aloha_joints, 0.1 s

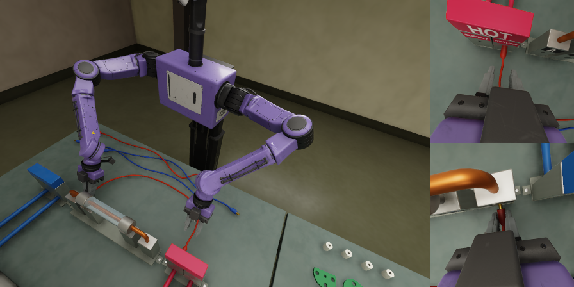R joints 94 27 55 86 57 52 -128, 610 -132 72, 41 4 -91, 11 -99 0, 17. L joints 129 68 26 119 47 53 -126, 503 344 135, 44 5 -89, 12 -99 0, 34. Torso joints 820. Base. Camera 749 499 876, -64 -31 -70, -53 84 12
[2.251, 1.181, 0.451, 2.073, 0.823, 0.925, -2.207, 0.37, 1.641, 0.478, 0.965, 1.497, 0.987, 0.900, -2.227, 0.18, 0.820, 0.000, 0.000, 0.000]

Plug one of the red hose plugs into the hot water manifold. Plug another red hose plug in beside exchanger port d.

[2.241, 1.172, 0.457, 2.064, 0.829, 0.919, -2.204, 0.37, 1.628, 0.458, 0.976, 1.439, 1.044, 0.899, -2.290, 0.00, 0.820, 0.000, 0.000, 0.000]
